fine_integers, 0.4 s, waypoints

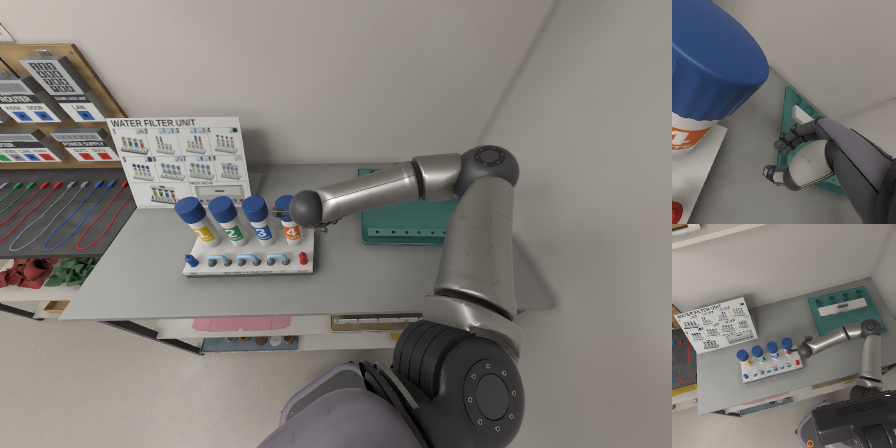R 453 -217 128, 1 -2 -100, 56 -82 3, 24, tips 13 21 104, 20 58 106, 5 58 106, -8 34 55. Base. Head -31 52. Camera 115 -41 615, 53 -32 -78, -51 -86 0
45308,-21719,12824,29776,9216,91,2356,1292,2138,10446,1954,5752,10570,497,5757,10555,-816,3364,5546,0,0,0,-5384,9014

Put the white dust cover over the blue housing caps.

47502,-38177,12663,28129,11593,544,2420,1302,2086,10454,1956,5777,10594,495,5778,10562,-815,3365,5557,-1,7,2,-5386,9014
